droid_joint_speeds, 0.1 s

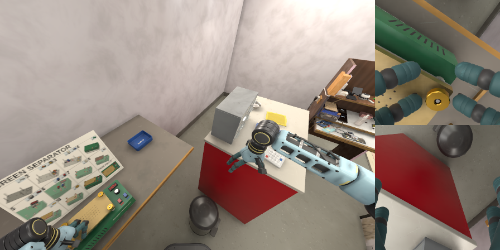R joints 47 61 -56 116 70 -94 -42, 418 -257 255, 0 0 -100, 0 100 0, 112, tips 19 -66 131, 19 66 131, -19 66 131, -19 -66 131. L joints -30 -2 46 119 24 -99 -45, 174 431 94, -1 -9 -100, -100 9 0, 29, tips 19 22 109, 19 -22 109, -19 -23 109, -19 23 109. Torso joints 920. Base. Head 0 43. Camera 135 0 775, 73 0 -68, 0 -100 0

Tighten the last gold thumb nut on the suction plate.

[0.00, 0.00, 0.00, 0.00, 0.00, 0.00, 0.00, 0.00, 0.000, 0.000, 0.000, 0.000, 0.000, 0.000, 0.000, 0.000, 0.000, 0.000, 0.000, 0.000, 0.46, -0.36, 0.37, 0.00, -0.37, 0.01, 1.45, 0.74, 0.000, 0.000, 0.000, 0.000, 0.000, 0.000, 0.000, 0.000, 0.000, 0.000, 0.000, 0.000, 0.001, 0.000, 0.000, 0.00, 0.00, 0.00]
